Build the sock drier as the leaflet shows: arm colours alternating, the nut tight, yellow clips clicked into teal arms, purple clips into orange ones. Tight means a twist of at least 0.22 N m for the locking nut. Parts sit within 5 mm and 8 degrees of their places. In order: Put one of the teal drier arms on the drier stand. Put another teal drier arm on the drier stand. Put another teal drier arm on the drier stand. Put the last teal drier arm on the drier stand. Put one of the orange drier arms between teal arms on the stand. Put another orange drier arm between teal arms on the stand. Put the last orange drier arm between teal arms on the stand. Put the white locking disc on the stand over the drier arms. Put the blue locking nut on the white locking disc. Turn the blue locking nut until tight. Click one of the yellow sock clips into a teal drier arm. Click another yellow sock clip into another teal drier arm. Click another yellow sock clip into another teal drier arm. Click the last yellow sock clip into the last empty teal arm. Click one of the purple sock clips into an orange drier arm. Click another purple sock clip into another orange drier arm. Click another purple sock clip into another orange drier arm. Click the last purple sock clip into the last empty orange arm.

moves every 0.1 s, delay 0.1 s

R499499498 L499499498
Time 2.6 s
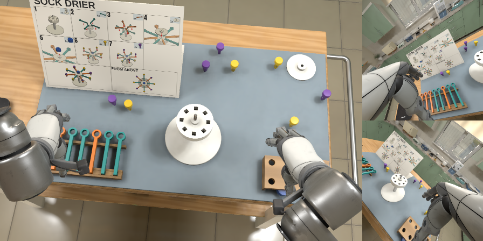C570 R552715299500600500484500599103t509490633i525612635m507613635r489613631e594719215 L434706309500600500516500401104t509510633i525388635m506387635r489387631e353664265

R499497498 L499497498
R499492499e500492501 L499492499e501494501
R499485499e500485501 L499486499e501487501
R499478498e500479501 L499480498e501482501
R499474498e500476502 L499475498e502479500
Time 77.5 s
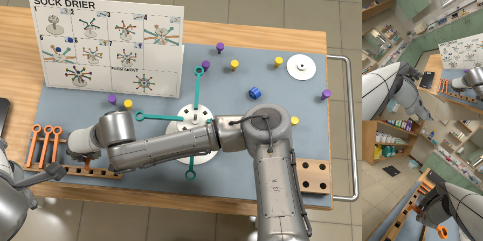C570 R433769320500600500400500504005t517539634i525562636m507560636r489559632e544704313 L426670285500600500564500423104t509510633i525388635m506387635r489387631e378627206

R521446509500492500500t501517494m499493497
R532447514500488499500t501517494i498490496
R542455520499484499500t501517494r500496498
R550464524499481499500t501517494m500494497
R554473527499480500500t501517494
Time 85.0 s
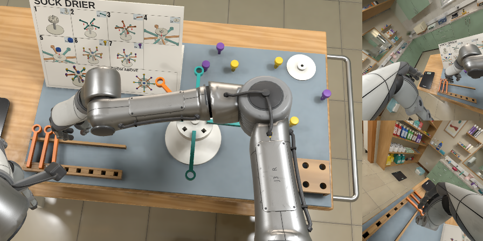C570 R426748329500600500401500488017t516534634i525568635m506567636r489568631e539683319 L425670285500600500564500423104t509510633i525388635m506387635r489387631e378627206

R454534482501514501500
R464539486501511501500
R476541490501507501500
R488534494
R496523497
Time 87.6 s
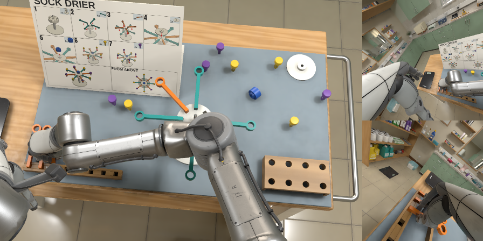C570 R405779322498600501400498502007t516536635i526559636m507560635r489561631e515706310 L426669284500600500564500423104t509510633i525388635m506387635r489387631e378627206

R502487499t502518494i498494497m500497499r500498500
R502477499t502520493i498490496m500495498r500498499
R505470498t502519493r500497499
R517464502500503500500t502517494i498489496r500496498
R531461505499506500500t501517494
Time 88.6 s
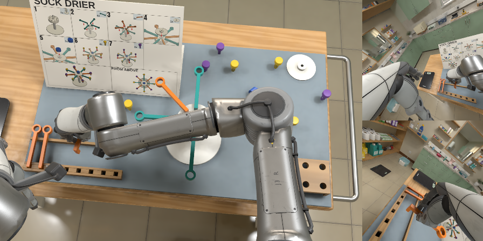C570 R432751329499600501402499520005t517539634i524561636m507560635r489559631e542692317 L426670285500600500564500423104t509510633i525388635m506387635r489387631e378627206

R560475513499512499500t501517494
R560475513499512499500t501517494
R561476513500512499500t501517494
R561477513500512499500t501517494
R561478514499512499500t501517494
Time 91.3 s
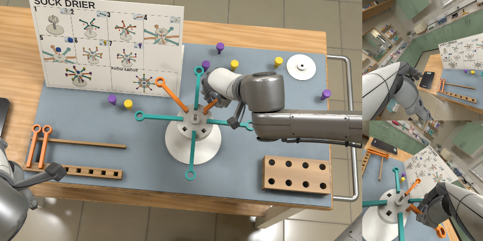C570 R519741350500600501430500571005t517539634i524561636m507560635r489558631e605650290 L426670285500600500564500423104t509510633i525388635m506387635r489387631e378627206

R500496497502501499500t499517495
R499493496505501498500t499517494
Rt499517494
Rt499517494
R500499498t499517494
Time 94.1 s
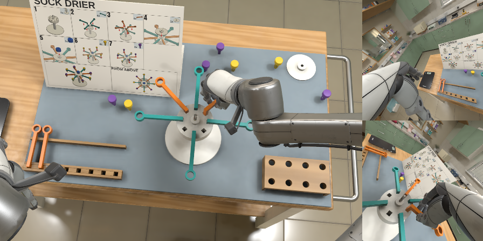C570 R519741349502600505431497573005t517539634i525560635m506561635r489557630e605650289 L426670285500600500564500423104t509510633i525388635m506387635r489387631e378627206

R500497498508504495500t497516494
R500497498506504496500t497517494r500501500
R500499499t497517494
R500501499t497517494
R500502499t497516494
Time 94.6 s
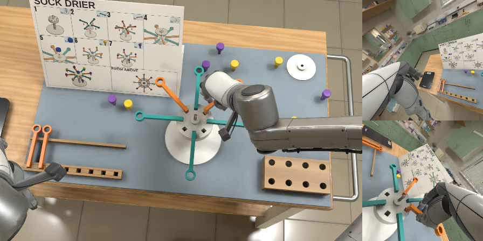C570 R519740350508599513435495575005t517539634i525560635m506561635r489557630e605652290 L426670285500600500564500423104t509510633i525388635m506387635r489387631e378627206

R500502498t497516494
R500502498t497516494r500501501e497502503
R499503497t497516495
R499503498t497516495
Rt497516495r500499500
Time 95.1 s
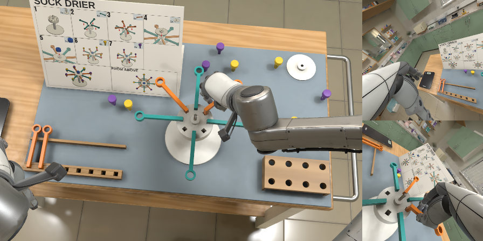C570 R519742350508599513434495575005t517539634i525560635m506561636r489558631e604653291 L426670285500600500564500423104t509510633i525388635m506387635r489387631e378627206

Rt497516495
Rt497516495i499492497
Rt497516494r500499500
Rt497516494
R499500497502501498500t497516494i498492497
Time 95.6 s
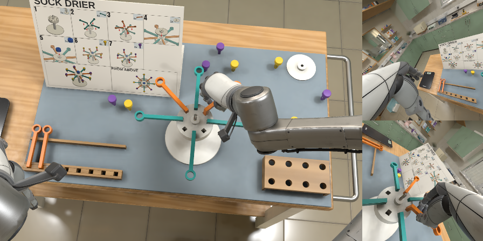C570 R519743350508599513434495575005t517539634i526560635m506561636r489557631e604653291 L426670285500600500564500423104t509510633i525388635m506387635r489387631e378627206

R499500496504501497500t496516495r500499499
R499501497503501498500t496516495
R500503498t496516495m500494497
R500503498t496516495
Rt496516495
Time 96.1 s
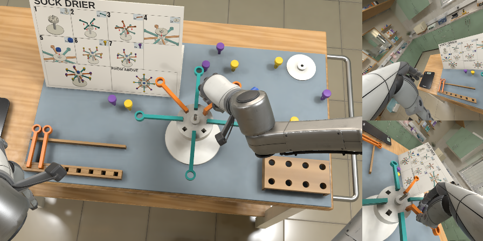C570 R519743349510598516435494576005t517539634i525560635m506561636r489556630e604655291 L426670285500600500564500423104t509510633i525388635m506387635r489387631e378627206

Rt496516495r500501500
Rt496516494
R500499498t496516494
R500495498t496516494
R500492498t496516495
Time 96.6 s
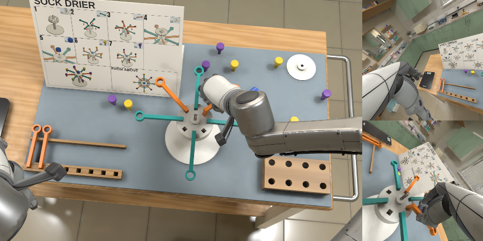C570 R519743349510598516435494576005t517539634i525560635m506561635r489557630e604655291 L426670285500600500564500423104t509510633i525388635m506387635r489387631e378627206

R500493499t496516495
Rt496516494
Rt496516494
Rt496516494
R500498498502500499500t496516494
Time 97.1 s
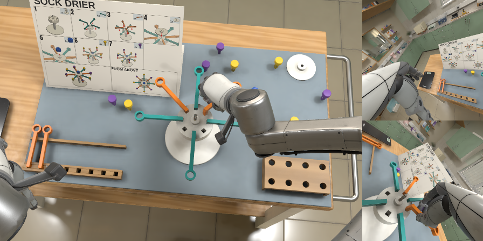C570 R519741349510598516435494576005t517539634i525560635m506560635r489557630e604653291 L426670285500600500564500423104t509510633i525388635m506387635r489387631e378627206

R499497498506501495500t496516494
R499497498509501493500t496516495
R499497499507501495500t496516495
R499499499t496516495
R499500498501500499500t496516494
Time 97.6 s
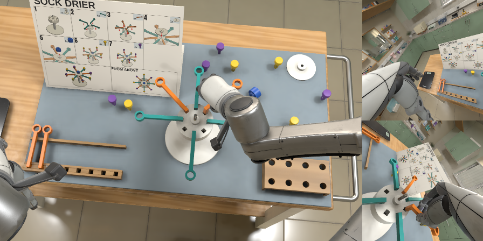C570 R519740350517595525436492576005t517539634i525560635m506560635r489557630e603656292 L426670285500600500564500423104t509510633i525388635m506387635r489387631e378627206

R500500498t496516494
R501501498t496516494
R501502498t496516494
R500503498t496516495
R499503499t496516495
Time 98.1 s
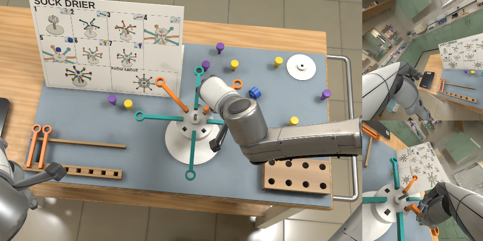C570 R519742350518595526436492576005t517539634i525560635m506560635r489557630e603657293 L426670285500600500564500423104t509510633i525388635m506387635r489387631e378627206

Rt496516495
R500500498t496516494
Rt496516494
Rt496516494
Rt496516494
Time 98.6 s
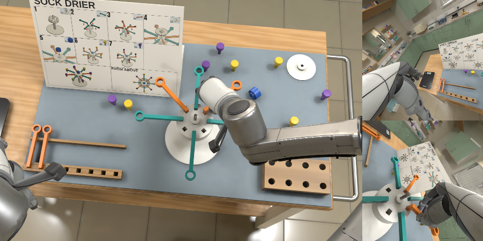C570 R519743350518595526436492576005t517539634i525560635m506560635r489557630e603658293 L426670285500600500564500423104t509510633i525388635m506387635r489387631e378627206

R500502498t496516495
R500505497501500500500t496516495
R500506497t496516495
R500505498t496516494
R500503498t496516494
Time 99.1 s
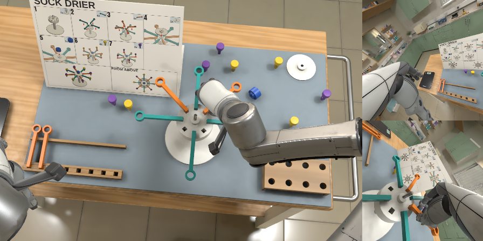C570 R519745349518595527436491576005t517539635i525560635m506560635r489557630e603660293 L426670285500600500564500423104t509510633i525388635m506387635r489387631e378627206

Rt496516494
Rt496516494
Rt496516495
Rt496512496i499493498m500496498
Rt499504499i500498499m500498499
Rt500499500i500501500m500501500
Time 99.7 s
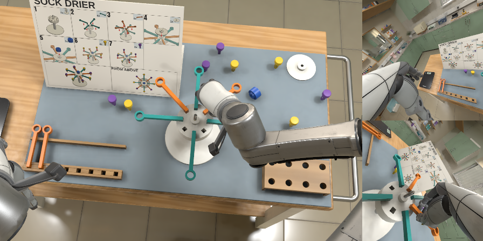C570 R519746349518595527436491576005t517539634i525560635m507560635r489557630e603661294 L426670285500600500564500423104t509510633i525388635m506387635r489387631e378627206

Rr500501500
Ri500501500m500501500r500502500
Rt500499500i500501500m500501500r500502500
Rt500497500i500503500m500503500r500504500
Rt499495500i500505500m500505500r500508501
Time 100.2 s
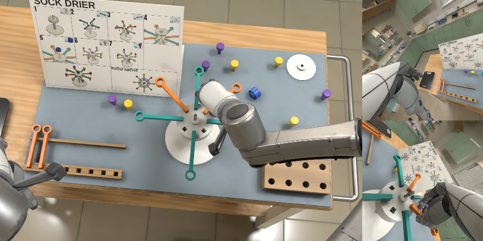C570 R519746349518595527436491576009t516537635i526562636m507562635r489559630e603661294 L426670285500600500564500423104t509510633i525388635m506387635r489387631e378627206

Rt500497500i499505500
Ri499503500r500506501
hold
Rt500501500
R500498499
R500491499
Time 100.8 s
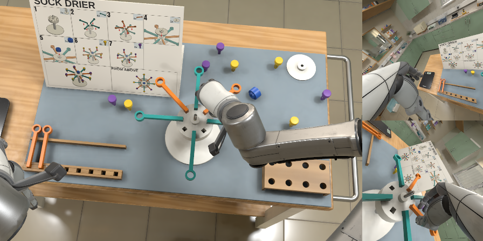C570 R519746349518595527436491576017t516533635i525567636m507567635r489568631e603661294 L426670285500600500564500423104t509510633i525388635m506387635r489387631e378627206

R499483498
R495475497
R488470496500498500500
R473473492498495501500
R458480489497492502500
